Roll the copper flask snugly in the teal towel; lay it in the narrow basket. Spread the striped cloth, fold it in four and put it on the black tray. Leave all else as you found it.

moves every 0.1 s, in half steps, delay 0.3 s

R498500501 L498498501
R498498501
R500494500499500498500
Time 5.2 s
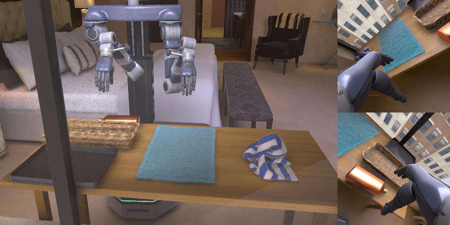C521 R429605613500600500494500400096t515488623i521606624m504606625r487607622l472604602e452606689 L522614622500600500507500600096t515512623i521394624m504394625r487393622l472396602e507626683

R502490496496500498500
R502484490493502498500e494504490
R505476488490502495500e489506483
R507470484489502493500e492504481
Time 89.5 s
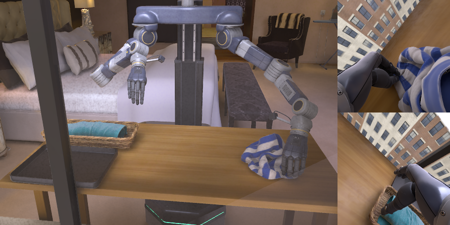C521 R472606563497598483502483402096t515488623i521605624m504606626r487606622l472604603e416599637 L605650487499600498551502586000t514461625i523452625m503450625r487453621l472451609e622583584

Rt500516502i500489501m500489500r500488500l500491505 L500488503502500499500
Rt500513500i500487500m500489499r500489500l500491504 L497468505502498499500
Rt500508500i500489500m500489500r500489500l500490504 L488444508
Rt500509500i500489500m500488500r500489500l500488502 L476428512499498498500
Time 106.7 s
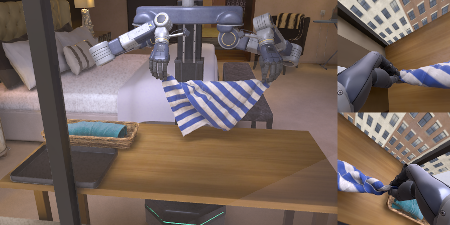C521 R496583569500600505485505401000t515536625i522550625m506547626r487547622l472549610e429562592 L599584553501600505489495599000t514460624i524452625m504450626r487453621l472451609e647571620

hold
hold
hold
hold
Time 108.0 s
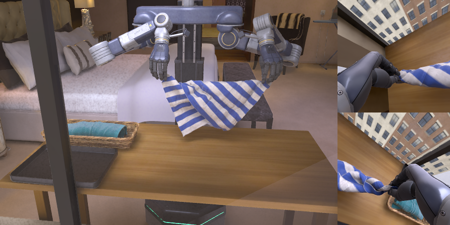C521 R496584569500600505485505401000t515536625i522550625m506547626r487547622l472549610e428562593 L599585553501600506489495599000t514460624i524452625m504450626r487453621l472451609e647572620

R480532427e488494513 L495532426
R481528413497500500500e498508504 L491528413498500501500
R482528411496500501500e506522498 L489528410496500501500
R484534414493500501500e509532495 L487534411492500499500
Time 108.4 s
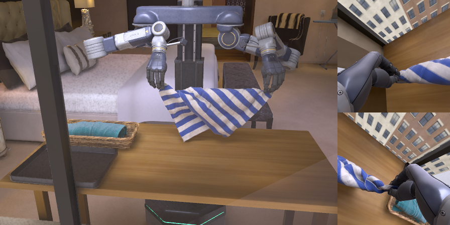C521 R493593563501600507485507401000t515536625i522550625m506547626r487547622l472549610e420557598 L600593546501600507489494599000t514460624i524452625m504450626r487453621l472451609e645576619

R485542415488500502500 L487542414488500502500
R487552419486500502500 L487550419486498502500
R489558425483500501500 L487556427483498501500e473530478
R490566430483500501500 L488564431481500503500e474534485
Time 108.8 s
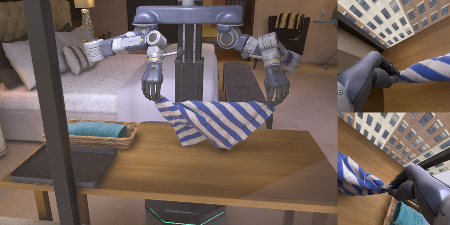C521 R489600543500600505485505401000t515536625i522550625m506547626r487547622l472549610e421561598 L598601526501600505489495599000t514460624i524452625m504450626r487453621l472451609e641577607

R491570434481500503500 L490568433481500503500e471540488
R491572434479500503500 L488570434479500503500e467542489
R490570433479500503500 L488570434477500504500
R490568433476500502500 L488566431474500504500
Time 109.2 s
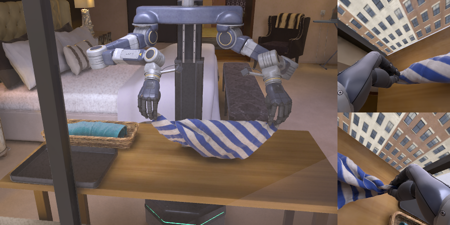C521 R486613525499600494485494401000t515537625i522550625m506547626r487547622l472549610e424568597 L595614508499600494489506599000t514460624i524452625m504450626r487453621l472451609e635584602

R488566431473500502500e530544495 L490564430473498505500
R491564434471500503500e536542493 L490562433473498505500
R492560438474500504500 L491558440471500503500
R495554454476500502500 L492550454476500502500
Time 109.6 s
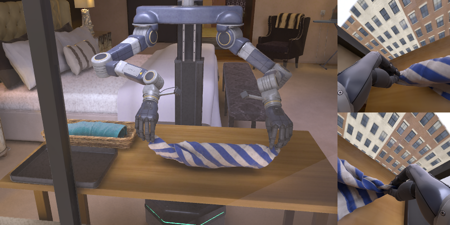C521 R483629509496598479485478403000t515537625i522550626m506547626r487547622l472549610e429577597 L592629492497598479489521597000t514460624i524452625m504450626r487453621l472451609e628593599

R495546470480500501500 L495544470481500503500
R500534484487500500500 L497530484487498503500
R500520494493500501500 L498518494491498502500
R500508500496500501500 L499508498
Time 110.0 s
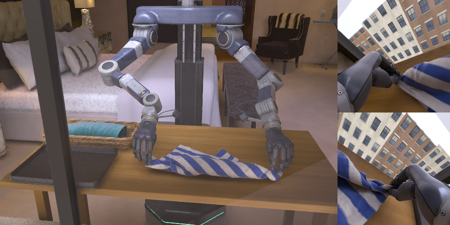C521 R481642495494592461486461409000t515537625i522550626m506547626r487547622l472549610e436586596 L590643478494592462488538592000t514460624i524452625m504450626r487453621l472451609e618601596

L501500502497500500500
hold
hold
Rt504533485
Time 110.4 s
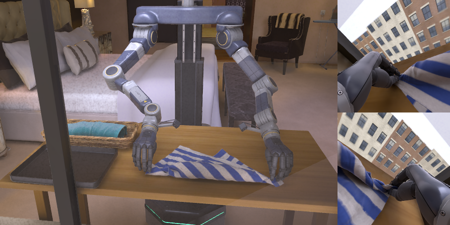C521 R481647492493589456487455412000t515537625i522550626m506547626r487547622l472549610e440590597 L590648475493589456487543589000t514460624i524452625m504450626r487453621l472451609e613604597

Rt502522490i498491496m499500497r499507501l499506501 L498498501
Rt500500497i500511501m499511499r499517501l498519501
Rt500484499i499521500m499522500r500524500l499525500
Rt500479500i500520499m499525500r500517500l501520499
Rt500481501i500517498r501509499
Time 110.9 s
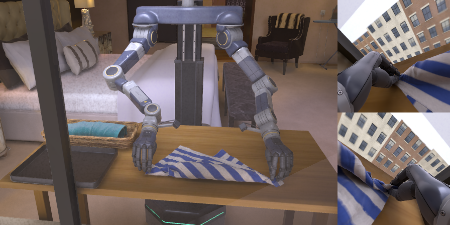C521 R481648492493589455487455412000t515538625i521552626m505549625r487550622l472552610e440591597 L590648475493589455487544589000t514460624i524452625m504450626r487453621l472451609e613605597

Rt500492501i500507500m500508500r501506499l501505499
Rt500498500i500502500
hold
R497492503502500499500
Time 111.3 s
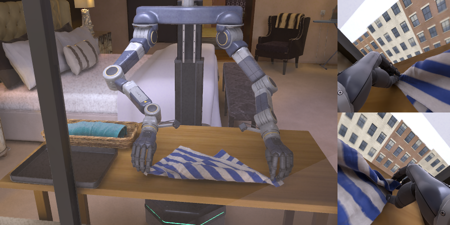C521 R481648492493589455487455412039t515520624i521574625m504574625r487570622l472575610e440591597 L590648475493589455487544589000t514460624i524452625m504450626r487453621l472451609e613605597

R496482501504500499500
R493466501509502498500e490470488
R495456507513502497500e484460485
R503452519516504497500e486460486
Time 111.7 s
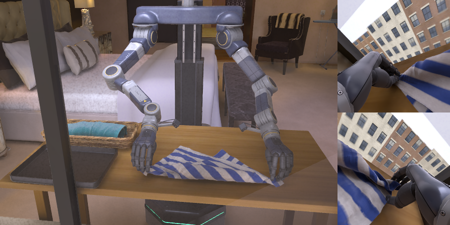C521 R481646492493590456487456411040t515519624i521574625m504575625r488574621l472577609e439590597 L590648475493589455487544589000t514460624i524452625m504450626r487453621l472451609e613605597

R514454532517508496500
R529460549518512493500
R542468564518516493500
R549474573518518493500e515494487
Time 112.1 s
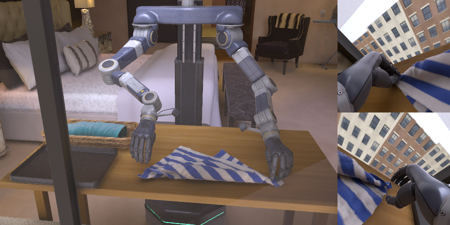C521 R481637495494594466483465408040t515519624i521574625m504575625r488574621l472577609e436583595 L590648475493589455487544589000t514460624i524452625m504450626r487453621l472451609e613605597

R554480575518520493500e524494482
R557488573516522494500e537504482
R558500571516524494500e545510482
R560514570515526493500e552516484
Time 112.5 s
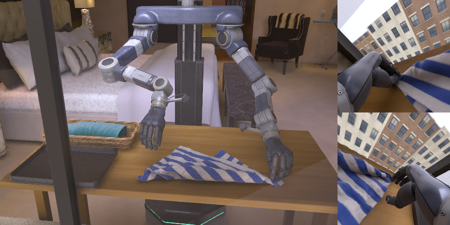C521 R491631509496598479470479407041t515519624i521574625m504575625r488574621l472577609e436581593 L590648475493589455487544589000t514460624i524452625m504450626r487453621l472451609e613605597

R560526567513526494500e558520485
R553530560512524498500
R546528550512520498500
R534520537509514498500
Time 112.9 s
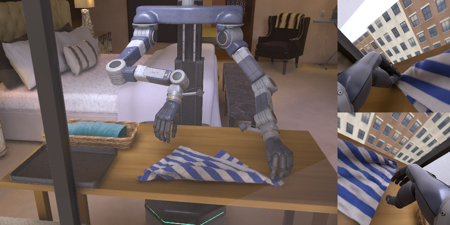C521 R504633525499600491453491412041t515519624i521574625m504575625r488574621l472577609e445582590 L590648475493589455487544589000t514460624i524452625m504450626r487453621l472451609e613604597

R519512523504508499500
R508506512502504499500
hold
hold
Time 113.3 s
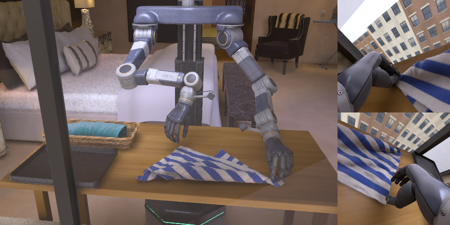C521 R513638535499600498441498419041t515519624i521574625m504575625r488574621l472577609e456587588 L590648475493589455487544589000t514460624i524452625m504450626r487453621l472451609e613605597

R497508497
R496518495500498500500
R496532493
R496540493500498500500
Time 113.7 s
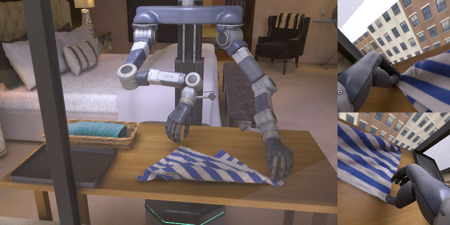C521 R514639535500600498440498420041t515519624i521574625m504575625r488574621l472577609e457588588 L590648475493589455487544589000t514460624i524452625m504450626r487453621l472451609e613605597

R496540495e505508503
R496534498498498501500
R497524500
R498514501500500500500
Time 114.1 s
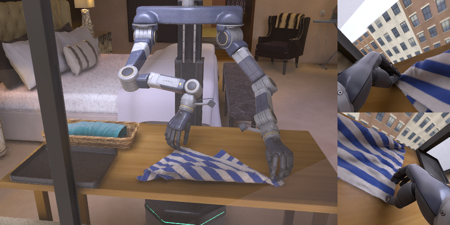C521 R513646533499600499441499419041t515519624i521574625m504575625r488574621l472577609e458590589 L590648475493589455487544589000t514460624i524452625m504450626r487453621l472451609e613605597

Rt500501500
hold
Rt501501501
hold
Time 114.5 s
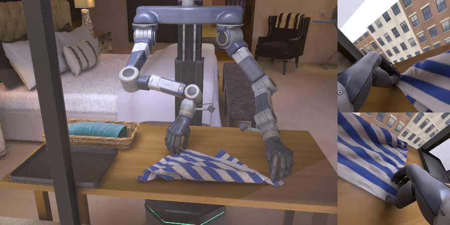C521 R513651533499600498442498419041t514519624i521574625m504575625r488574621l472577609e458591590 L590648475493589455487544589000t514460624i524452625m504450626r487453621l472451609e613605597

Rt501504501i500496500m500496500r500496500l500495500
Rt501505500i500495500m500495500r500495500
Rt501506500m500495500r500495500l500495500
Rt501506500i500495500m500495500r500495500l500495500
Rt501506500i500495500m500495500r500495500l500495500
Rt501506500i500495500m500495500r500495500l501495500
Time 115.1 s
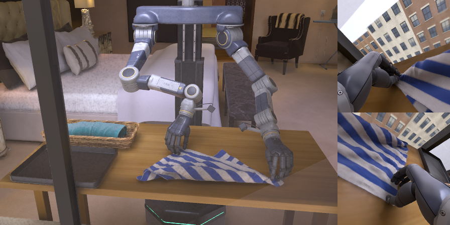C521 R513650533499600499442499419037t514520625i521571625m504572625r488571621l472573609e458591590 L590648475493589455487544589000t514460624i524452625m504450626r487453621l472451609e613605597

Rt501507500i500495500m500495500r500495500l501495500
Rt501507499i500495500m500495500r500495500l500495500
Rt501507499i500495500m500495500r500495500l500495500
Rt500507499i500495500m500495500r500495500l500495500
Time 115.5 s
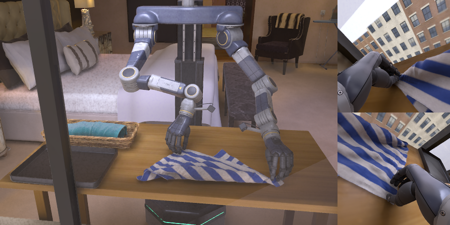C521 R513650533499600499442499419027t514523625i521566625m504566625r488565622l472568609e458591590 L590648475493589455487544589000t514460624i524452625m504450626r487453621l472451609e613605597

Ri500495500m500495500r500495500l500495500
Rt500505500i500494500m500495500r500495500l500495500
Rt500505500i500494500m500495500r500495500l500495500
Rt500501500i500493499m500494500r500495500l500495500
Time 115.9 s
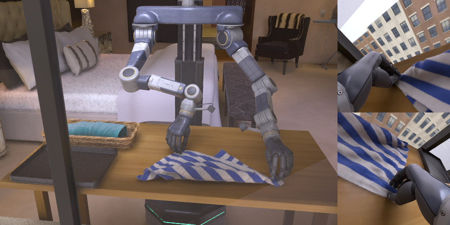C521 R513650533499600499442499419015t515529624i521560626m504560625r488559622l472561609e458591590 L590648475493589455487544589000t514460624i524452625m504450626r487453621l472451609e613605597

Ri500491499m500494500r500495500l500495500
Ri500496498m500494499r500495500l500495500
Rt501504499i500498499m500499499r500495500l500495500
Rt502515496i499494497m500498498
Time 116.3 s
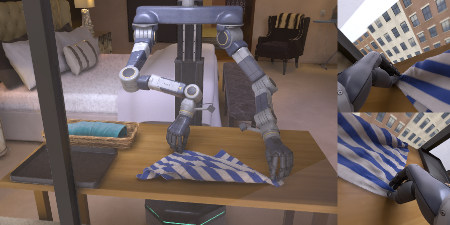C521 R513650533499600498442498419010t514530625i521557627m504554626r488553622l472555609e458591590 L590648475493589455487544589000t514460624i524452625m504450626r487453621l472451609e613605597

Rt503525492i498488496m500495497
Rt504530487i498485493m500493496
hold
Rt504527488i499484493m501492496
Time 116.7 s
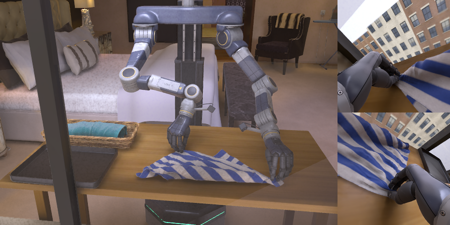C521 R513651533499600499442498419002t515533624i521551625m504550625r488547622l472549609e459591590 L590648475493589455487544589000t514460624i524452625m504450626r487453621l472451609e613605597

Ri498485493
hold
Rt504527488i500483492m501491496
hold
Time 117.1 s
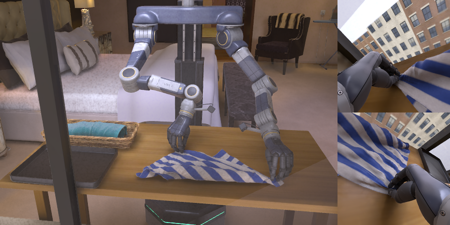C521 R513651533499600498442498419000t516538623i522551625m504550625r488547622l472549609e459591590 L590648475493589455487544589000t514460624i524452625m504450626r487453621l472451609e613605597

hold
hold
R498498501 L498492501504500499500
R497490500 L500486500510500499500
R496478498 L499474498517500499500e527450467
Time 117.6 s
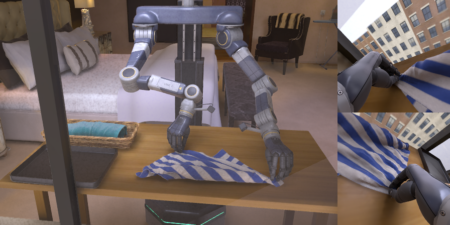C521 R513651533499600498442498419000t515538623i518552625m505550625r488547622l472549609e459591590 L590648475493589455487544589000t514460624i524452625m504450626r487453621l472451609e613605597

R492466497499498498500 L499466498525500495500
R492458497499496498500 L499458498530500495500
R492454494 L496454498533502496500
R491450492498496501500e488474489 L496450498532500494500
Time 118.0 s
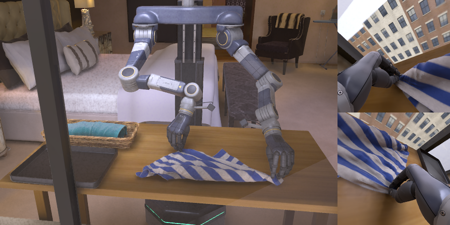C521 R512648532499600499442498419000t515538623i518552626m505550625r488547622l472549609e458590589 L590644475494593464488535593000t514460624i524452625m504450626r487453621l472451609e616599593

R489448491497494500500e485472489 L496446498529500497500
R486438483497494500500e482472491 L496436501520498499500i495516493
R482426479496492501500e481466490 L495428504510496499500
R478416474494488502500e475460490 L495420507500494500500
